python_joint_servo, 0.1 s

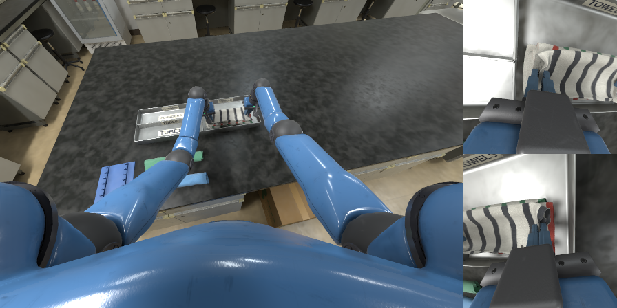R joints -7 58 28 11 -71 -8, 772 -93 818, 24 21 -95, 24 -96 -15, 5. L joints -7 41 62 4 -85 16, 728 127 819, 30 -10 -95, 14 -98 15, 11. Torso joints 580. Base. Head 0 60. Camera 97 0 1489, 50 0 -87, 0 -100 0
right.servo_j([-0.118, 1.018, 0.494, 0.193, -1.247, -0.141])
right.gripper.move(0.005)
left.servo_j([-0.113, 0.720, 1.076, 0.066, -1.480, 0.285])
left.gripper.move(0.011)
torso.move(0.580)
base.move(0.000, 0.000, 0.000)
head.move(0.001, 1.046)

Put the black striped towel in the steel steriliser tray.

right.servo_j([-0.117, 1.027, 0.477, 0.182, -1.238, -0.134])
right.gripper.move(0.020)
left.servo_j([-0.115, 0.717, 1.081, 0.055, -1.483, 0.293])
left.gripper.move(0.018)
